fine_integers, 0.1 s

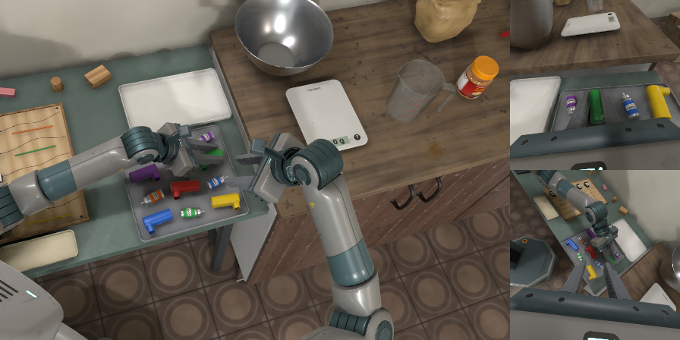R 581 -100 270, 12 54 -83, 99 2 16, 44. L 725 3 26, 59 -49 -64, -64 -77 -1, 27. Camera 59 -231 1274, 47 9 -88, 43 -89 14
58079,-10031,27011,-18751,-20159,-7266,4399,72466,319,2642,24604,-8903,11556,2686

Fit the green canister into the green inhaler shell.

58075,-10026,27015,-18748,-20160,-7267,4399,72304,447,4225,24601,-8903,11578,43
